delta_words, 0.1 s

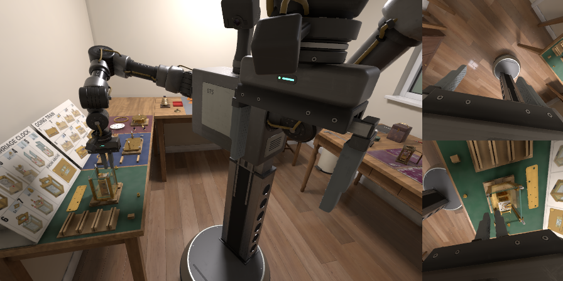R -404 488 685, 0 100 0, -98 0 -22, 12. L 84 133 193, 0 100 0, -67 0 74, 110. Base. Camera 647, 2 46 89, 100 -5 0

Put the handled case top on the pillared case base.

R right 1 up 6 L right 1 B500500500
